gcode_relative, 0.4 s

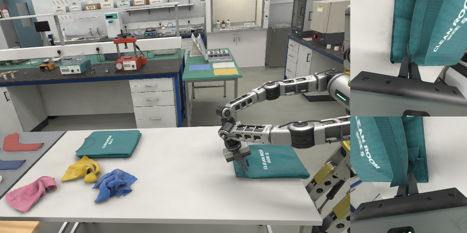R 518 -98 843, -37 0 -93, 93 1 -37, 4. L 516 100 843, -37 0 -93, -93 -1 37, 5. Base. Camera 670 1068 1571, 13 -90 -42, -99 -10 -8

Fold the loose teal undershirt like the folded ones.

T1 G91 G1 X0.0 Y0.0 Z0.0 A0.0 B0.0 C0.0 S43.9
T2 G91 G1 X0.0 Y0.0 Z0.0 A0.0 B0.0 C0.0 S44.6
